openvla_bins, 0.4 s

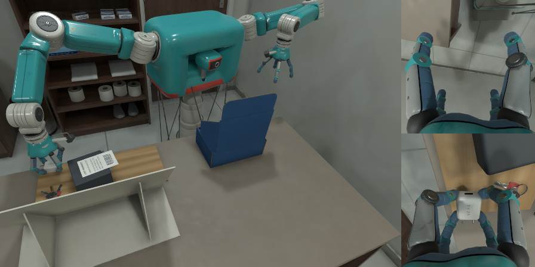R -504 109 832, -5 76 65, -46 56 -69, 42, tips 0 -28 122, 29 0 122, 0 28 122, -27 0 122. L 341 -277 1125, -5 75 65, -98 -18 12, 126, tips 0 73 123, 72 0 123, 0 -73 123, -73 0 123. Base. Camera 1531, 6 -76 -65

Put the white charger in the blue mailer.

156 82 104 129 113 115 56 128 128 128 128 128 128 128 128 128 128 128 128 128 128 128 128 128 128 255 128 128 128 128 128 128 128 128 128 128 128 128 128 128 128
